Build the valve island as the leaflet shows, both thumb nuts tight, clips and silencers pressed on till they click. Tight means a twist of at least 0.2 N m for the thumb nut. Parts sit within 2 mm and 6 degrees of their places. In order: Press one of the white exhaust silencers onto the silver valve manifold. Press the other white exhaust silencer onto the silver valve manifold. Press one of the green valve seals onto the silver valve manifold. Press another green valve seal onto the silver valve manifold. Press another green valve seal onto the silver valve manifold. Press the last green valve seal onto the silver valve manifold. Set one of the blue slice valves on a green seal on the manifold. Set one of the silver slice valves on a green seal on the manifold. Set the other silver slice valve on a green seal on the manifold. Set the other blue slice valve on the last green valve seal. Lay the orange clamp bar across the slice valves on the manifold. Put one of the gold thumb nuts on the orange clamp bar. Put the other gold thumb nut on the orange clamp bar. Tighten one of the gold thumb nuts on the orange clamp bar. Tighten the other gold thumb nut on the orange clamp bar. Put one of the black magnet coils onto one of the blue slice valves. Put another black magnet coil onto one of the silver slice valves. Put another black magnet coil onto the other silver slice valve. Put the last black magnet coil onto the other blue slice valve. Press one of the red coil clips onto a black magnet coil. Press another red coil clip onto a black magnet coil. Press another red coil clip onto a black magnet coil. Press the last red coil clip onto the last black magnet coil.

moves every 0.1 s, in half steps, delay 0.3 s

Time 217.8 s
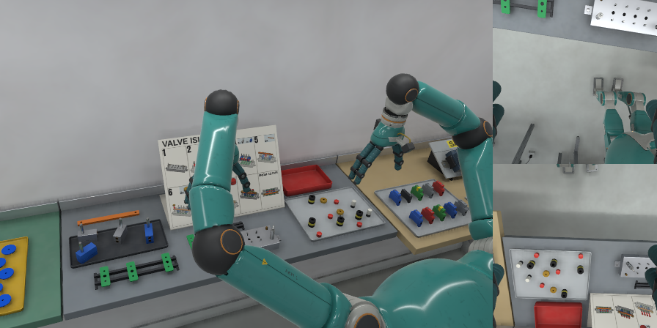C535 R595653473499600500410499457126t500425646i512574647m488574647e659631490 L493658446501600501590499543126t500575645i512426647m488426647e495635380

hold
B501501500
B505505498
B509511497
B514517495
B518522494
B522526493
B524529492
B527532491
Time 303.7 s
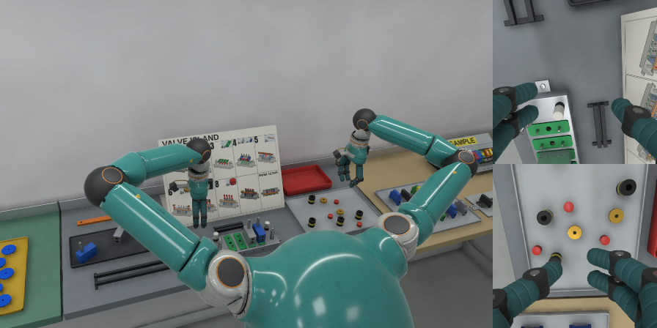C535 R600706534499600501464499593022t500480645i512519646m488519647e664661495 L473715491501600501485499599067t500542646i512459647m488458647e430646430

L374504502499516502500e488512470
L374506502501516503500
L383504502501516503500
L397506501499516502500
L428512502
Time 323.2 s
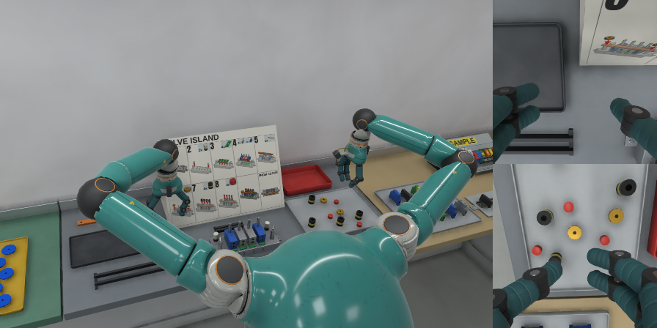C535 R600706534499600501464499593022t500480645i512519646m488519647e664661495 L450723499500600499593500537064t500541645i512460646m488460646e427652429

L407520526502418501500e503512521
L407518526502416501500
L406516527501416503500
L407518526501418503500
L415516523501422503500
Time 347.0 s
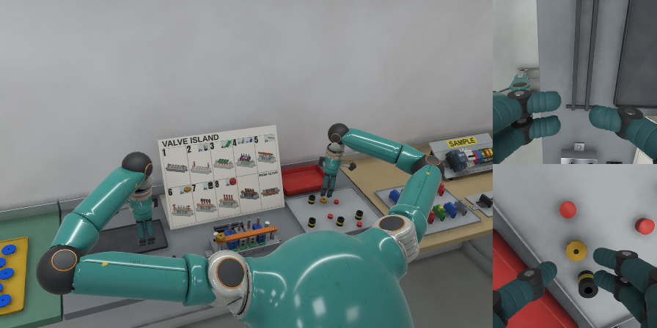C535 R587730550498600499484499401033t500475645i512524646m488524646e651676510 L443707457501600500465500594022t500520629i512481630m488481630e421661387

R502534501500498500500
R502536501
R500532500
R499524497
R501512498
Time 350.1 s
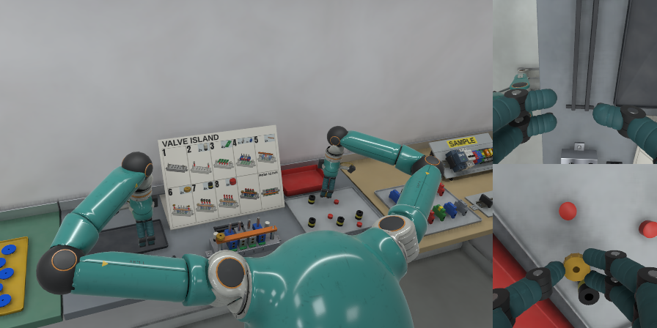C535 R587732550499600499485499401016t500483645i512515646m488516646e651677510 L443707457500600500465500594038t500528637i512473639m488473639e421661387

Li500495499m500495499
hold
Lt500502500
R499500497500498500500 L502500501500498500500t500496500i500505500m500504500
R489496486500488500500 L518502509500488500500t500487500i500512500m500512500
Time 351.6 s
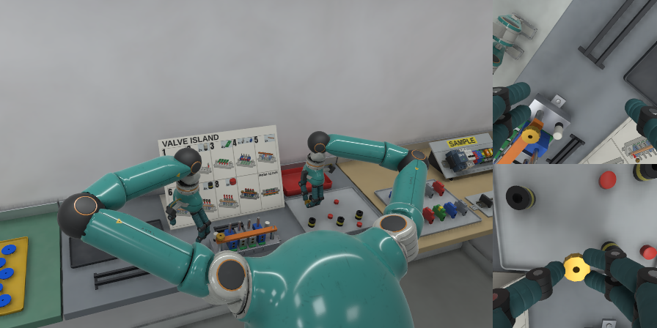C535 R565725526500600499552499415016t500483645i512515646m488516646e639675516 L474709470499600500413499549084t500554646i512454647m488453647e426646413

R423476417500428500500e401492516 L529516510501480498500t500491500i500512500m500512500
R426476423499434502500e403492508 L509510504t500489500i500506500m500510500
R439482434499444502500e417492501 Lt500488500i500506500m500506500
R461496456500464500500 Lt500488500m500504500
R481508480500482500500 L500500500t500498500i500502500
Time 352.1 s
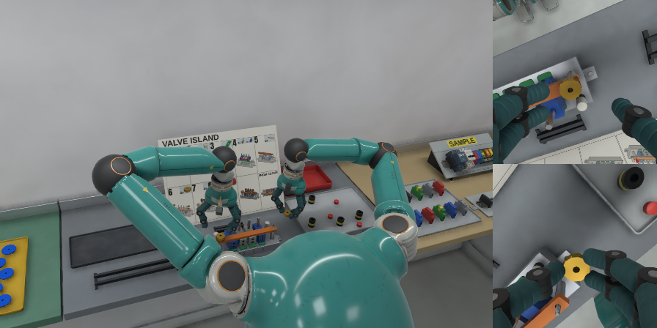C535 R544719503500600501595500468016t500483645i512515646m488516646e615674523 L494712477499600500400499507053t500541646i512471647m488471647e437638432

R494508495 Lt500493498i500508498m500507498
Lt500496500i500501500m500500499
R500500500 Lt500494499i500504499m500503499
Lt500488497i500508498m500507498
Lt500499501i500498501m500498501
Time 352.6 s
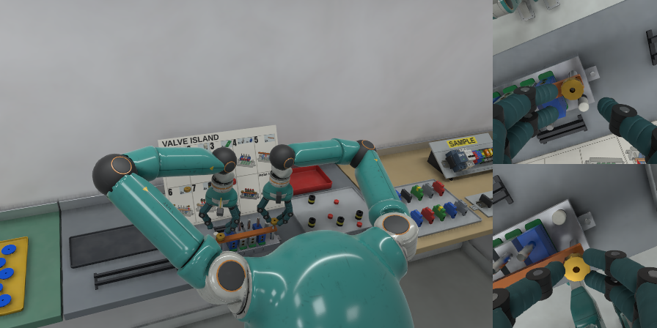C535 R535718492500600501600500497016t500483645i512515646m488516646e602673523 L494713477500600500400500506033t500529645i512478646m488479646e437638432

R500504500497500501500 Lt500502501i500495501
R500506500496500500500
R500508500
R498510499 Li500499500
R498516499
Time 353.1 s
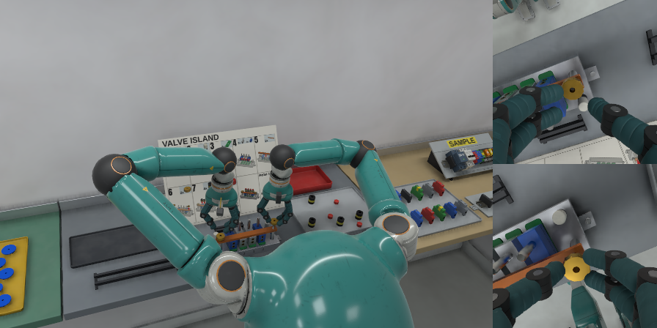C535 R535718492500600500600500497016t500483645i512515646m488516646e602674523 L494713477500600500400500506024t500522645i512480646m488480646e437638432

R500516500
R500510500
R500504500
hold
hold
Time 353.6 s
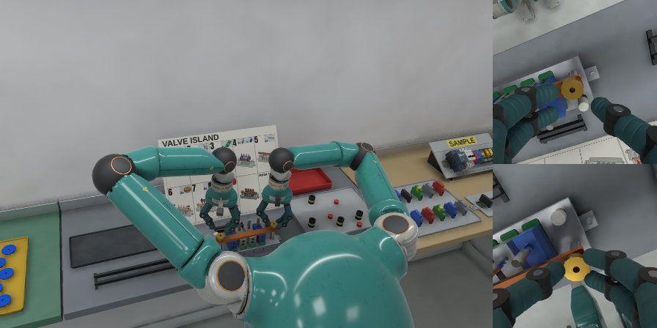C535 R535721492500600499600500497016t500483645i512515646m488516646e602676523 L494713477500600500400500506029t500523645i512477647m488478647e437638432

L500520500
L500538500500498500500
L500542500
L500534500
L500520500
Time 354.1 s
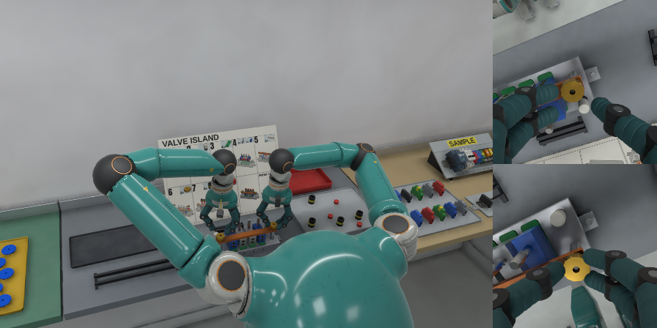C535 R535722492500600499600500497016t500483645i512515646m488516646e602676523 L494716477500600500400500506029t500523645i512477647m488478647e437638433

hold
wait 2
Lt500496500i500505500m500505500
hold
Lt500496500i500505500m500505500
Lt500496500i500501500m500505500
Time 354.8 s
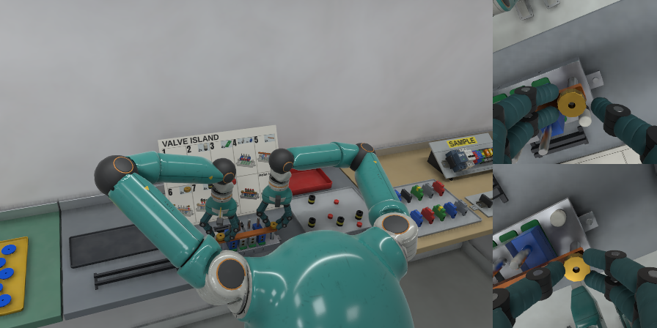C535 R535722492500600499600500497016t500483645i512515646m488516646e602676523 L494722477500600500400500505029t500523645i512477647m488478647e437641436

Lt500496501m500501500
Lt500501500i500501499m500501499
Lt500495498i500506498m500506498
Lt500489495i500511496m500511496
Lt500485493i500514495m500514495
Li500513496
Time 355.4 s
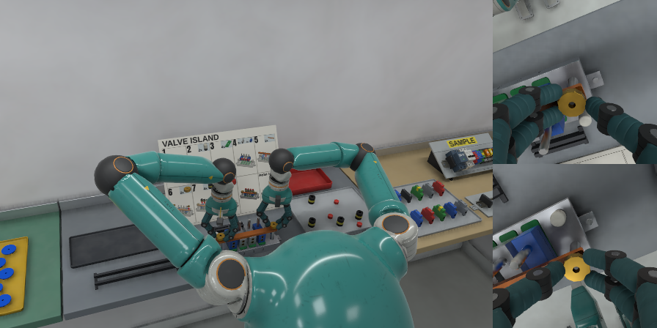C535 R535722492500600499600500497016t500483645i512515646m488516646e602676523 L494722477500600500400500505020t500519646i512481647m488482647e437640435

R500500500502526501500 Lt500491497i500509498m500509497
R499500502502572501500
R499500502502606501500e507484499 Li500509497
R499500502502616501500
R499502502500618500500
R499502502500618500500e505482498
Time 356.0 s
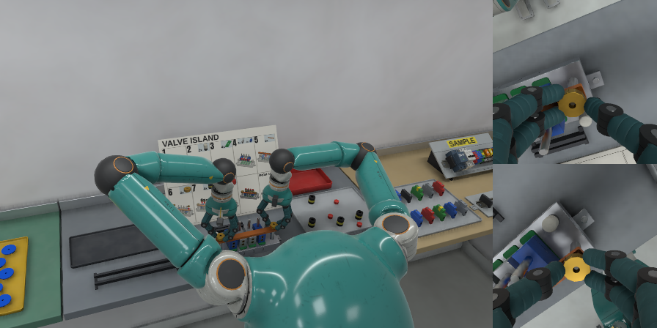C535 R535721492499600499593500463016t500483645i512515646m488516646e603676523 L494722477500600500400500505017t500517645i512483647m488484646e437641436

R499500502500618500500 L500500500500526500500
R500500500500618500500 L500500500501574498500
R502502501500618500500e506480496 L499500502499606497500e492514503
R502502501498618499500 L499500502500616500500t500489496
R500500500498618499500 L502500501500618500500t500487495i500510497m500510497
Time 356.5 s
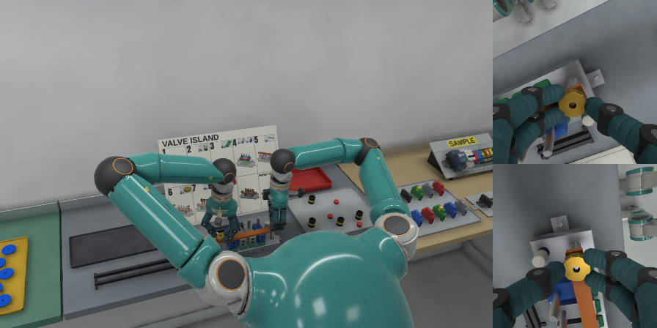C535 R535721493499600500509500400016t500483645i512515646m488516646e604671522 L494722477500600501402500520017t500517645i512483646m488484646e436641436

R500502500498618499500e502480496 L502500501500618500500t500486494i500511496m500512496e495514506
R501500498501618498500 L502500501500618500500t500485494i500512496
R501500498501618498500 L502500501500618500500
R501502498500618500500t500515494i500489496 L500500500501618498500e495514502
R501500498500618500500 L500500500501618498500
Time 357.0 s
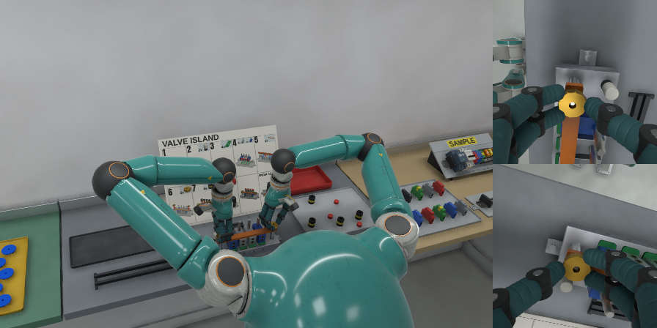C535 R535722492499600499416499446016t500483645i512515646m488516646e606666522 L494722478500600500472500596016t500517645i512483646m488484647e434646437

R499500497498618499500e499478493 L501500498500618500500
R499502497498618499500 L501500498500618500500
R499502497498616499500 L501500498501616498500e496512503
R499500497498618499500 L501500498501618498500
R498500499500618500500e497474492 L501500498503618499500e499510502
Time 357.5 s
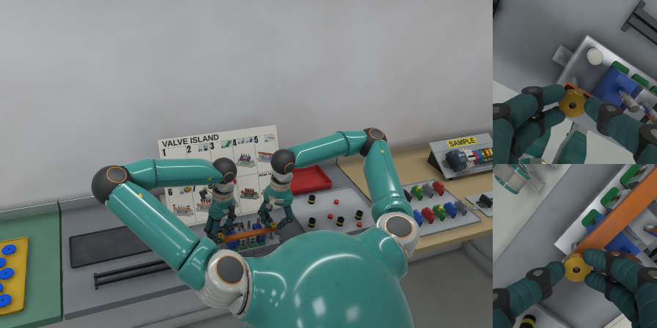C535 R535722492499600499414499551016t500483645i512515646m488516646e606661520 L495722477500600499572500569016t500517645i512483646m488484647e433650438

R496502498501618498500 L500500500500618500500
R496500498498618499500 L500500500500618500500
R498500499498618499500e498476490 L498500499501618498500e496512500
R498502499500592500500 L498500499501618498500
R498502499500544500500 L498500499500616500500
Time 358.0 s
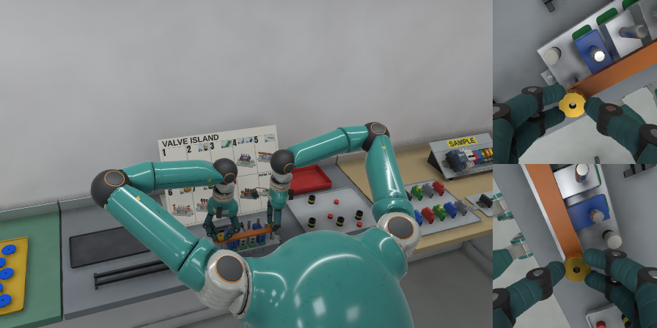C535 R535722492499600500506500600016t500483645i512516646m488516646e606655518 L495722477500600499594500467016t500517645i512483646m488484647e432653439

L500500500500618500500e496512503
L500500500500618500500
L498500499501618498500
L499500502501618498500e497512501
L499500502500592500500
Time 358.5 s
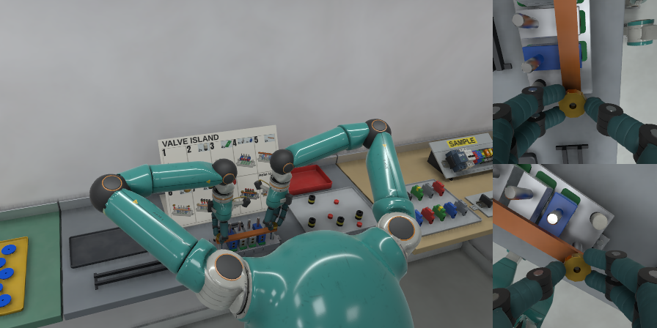C535 R535722492499600499556501583016t500483645i512516646m488516647e605651517 L495722477500600500514500401016t500517645i512483646m488484647e430657440

L500500500500544500500
hold
Lt500490496i500507498m500508497
L500500500500500500500
hold
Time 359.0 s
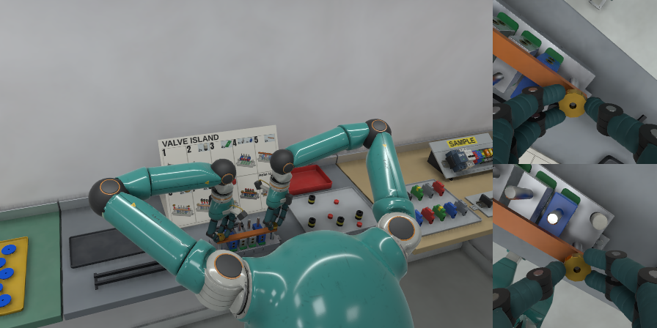C535 R535722492499600500556501583016t500483645i512516646m488516647e605651517 L494722477500600501443500418016t500517645i512483646m488484647e429660440

hold
R498492499500500500500t500507497i500494498m500493497 L500492500t500494498i500504499m500504499
R499486497t500499500i500499500m500499500 L500484500500492500500t500499500i500501500m500501500
R499488497t500498500i500501500m500501500 L502482501500452500500t500502500i500499500m500499500
Rt500497500i500502500m500502500 L503486499500408500500t500503500i500497500m500497500e506480496
R500498500t500495500i500504500m500504500 L501496498499388502500t500505500i500494500m500493500e505482498
Rt500497500i500504500m500504500 L501500498500384500500t500504500
Ri500504500m500504500 L502500501500382500500t500503500e505484498
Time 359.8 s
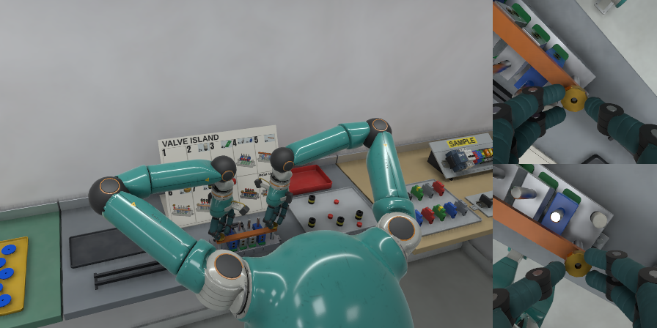C535 R535720492499600500556501583018t500482645i512517647m488517647e606650516 L494719477500600501464501407018t500518645i512483647m488484647e430659439

R500500500500492500500t500498501m500502500 L502500501498382499500
R500496500500452500500 L502500501500382500500e506482496
R502496501500408500500 L501502503500382500500
R502496501499386502500t500499500e501520507 L501500503500382500500
R502498501501382503500 L501500503500382500500
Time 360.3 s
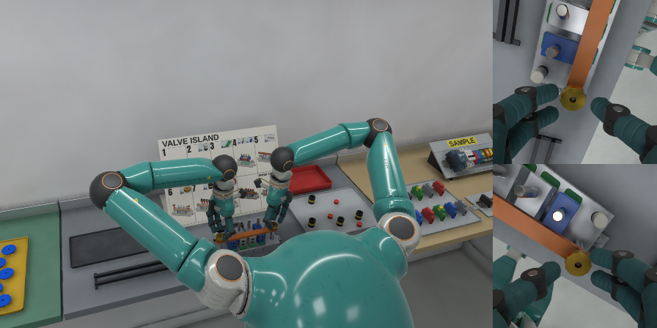C535 R535719492499600500550501587027t500478645i512522647m488522647e606650516 L495719477500600500566500425029t500523645i512477647m488478647e431654439

R502500501502382501500 L499500502500382500500e508484497
R502502501500384500500 L499500502500384500500
R502500501500384500500 L499498502500384500500e507482495
R502500501500382500500e501520507 L499500502498382499500
R502500501502382501500 L499500502500382500500
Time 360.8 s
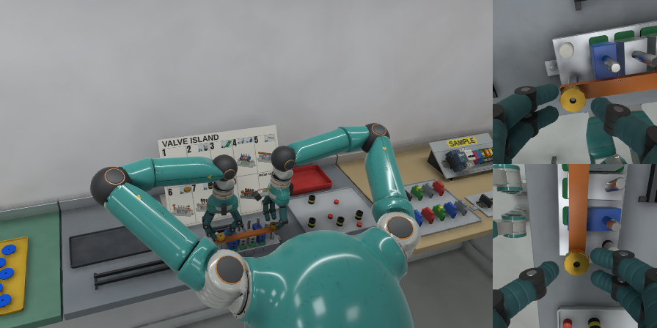C535 R535719492499600500450500586029t500477645i512522647m488522647e606656519 L495719477500600500597500525029t500523645i512477647m488478647e432650438

R501500503499382502500 L497500501499384502500
R499500502500384500500e499520506 L498500499499384502500e507482495
R498500504502384501500 L498500499500384500500
R499500502502382501500 L498500499500382500500
R499502502500382500500e496518504 L498502499500382500500e507482495
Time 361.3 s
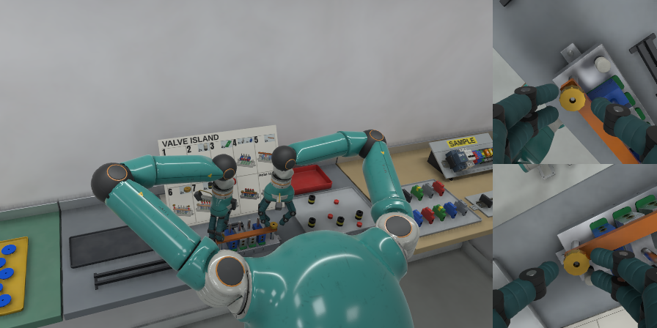C535 R535719492499600499400499494029t500477645i512522647m488522647e606663521 L494719478500600500522500597029t500523645i512477647m488477647e434647437

R497500501500382500500 L498506499500382500500
R497500501500382500500 L499510497500384500500
R498502499500382500500 L499514497500384500500e509488500
R500500500502382501500e496514503 L498512499500390500500e512482499
R498500499501382503500 L500506500500430500500
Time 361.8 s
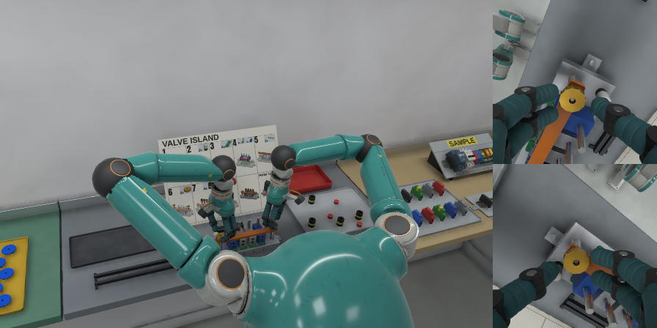C535 R535719493499600500460499409029t500477645i512522647m488522647e605668522 L494720478501600501424500565029t500523645i512477647m488478647e435642435

R498500499500382500500
R498506499500382500500 L500502500498496499500
R498512499500382500500e496520503
R498514499502382501500e495520502
R498512499502390501500e496520503
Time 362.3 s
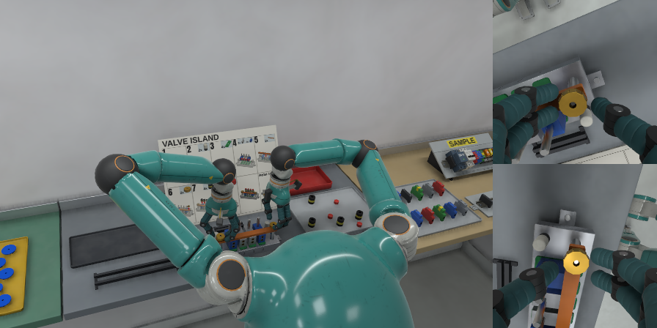C535 R535719492499600500555500416029t500477645i512522647m488522647e603673523 L494722477500600501400500506029t500523645i512477647m488478647e437639435

R501508498500432500500e497514501
R500504500500476500500e502504501
R500500500500496500500
hold
Rt500504500i500496500m500495500 Lt500496500i500505500m500505500
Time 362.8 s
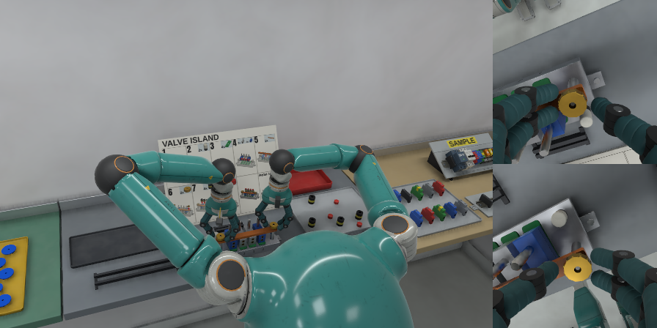C535 R534722492499600500600501497029t500477645i512522647m488522647e602679523 L494722477501600500400501506029t500523645i512477647m488478647e437640435

Ri500495500 Lt500495500m500506500
Rt500504500i500495500m500495500 Li500506500
Rt500504500i500495500m500494500 Lt500495500i500506500m500506500
Rt500504500i500500499m500499500 Lt500498500i500501499m500506499
Rt500501500i500499499m500498499 L498500499t500497499i500503499m500503499
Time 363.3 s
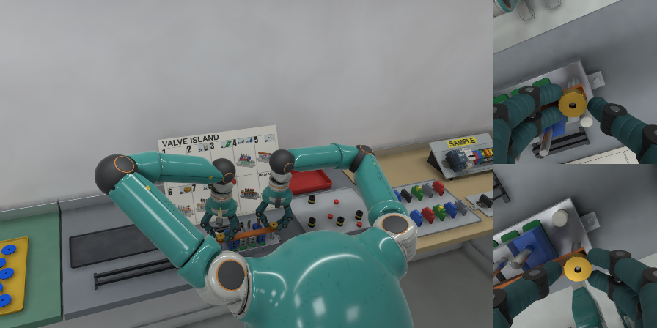C535 R534722492499600500600501497022t500480645i512519647m488519647e602678523 L494722477501600500400501506021t500520645i512481647m488482647e437640435

Rt500506498i500494498m500494498 Lt500491496i500508497m500506497
Rt500511495i500489497m500489496 Lt500488495i500511496m500509496
R500500500500508500500t500515493i500486495m500486494 Lt500490496
R500500500500548500500m500486495
R501498503500592500500i500488496 Lt500490496i500510497m500509497
R501498503500612500500 Lt500488495i500511496m500510496
R502498501500616500500e504482497 Lt500487495i500512496m500512496
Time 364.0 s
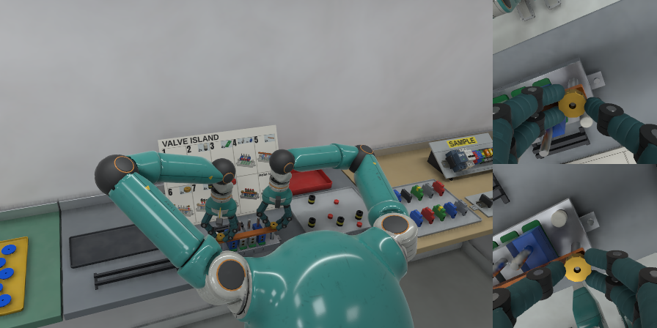C535 R534722492499600500600501495016t500483645i512516646m488517647e602678523 L494722477501600500400501506017t500517645i512483647m488484647e437640435

R502498501500618500500 Lt500485494i500514495m500513495
R502498501500618500500e504480497 L500500500502508501500
R502498501500618500500 L500500500501548503500
R502498501500618500500 L500500500499592502500e494508504
R502500501498618499500 L500500500500612500500
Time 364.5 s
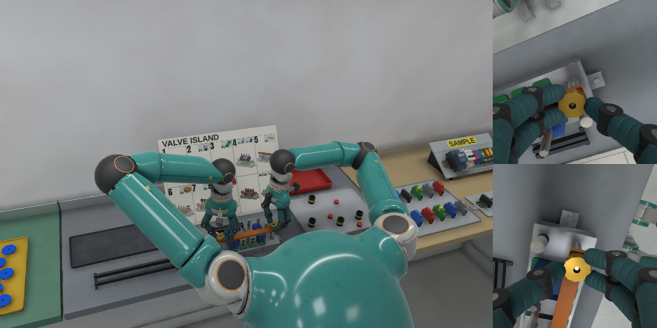C535 R535722493499600500551501414016t500483645i512516646m488516647e603675523 L494722477501600500400501506016t500517645i512483647m488484646e437640435

R503498499498618499500e504478496 L500500500500618500500
R501498498500618500500 L500500500500618500500
R501500498500618500500 L502500501500618500500
R501498498498618499500 L502500501500618500500e494514504
R501498498498618499500e503476495 L500500500500618500500
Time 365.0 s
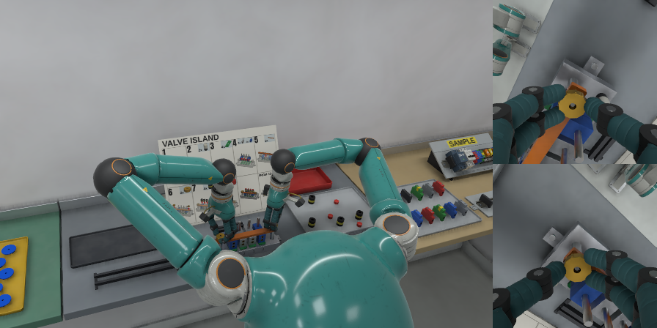C535 R535722493499600500447499415016t500483645i512516646m488516647e605670522 L494722477500600501434500575016t500517645i512484646m488484646e436643436

R501498498501618498500 L501500498499618502500
R499498497501618498500 L501500498500618500500
R499500497500618500500 L501500498500618500500e496516504
R499498497500618500500e504476493 L501500498500618500500
R499498497500616500500 L501500498500618500500
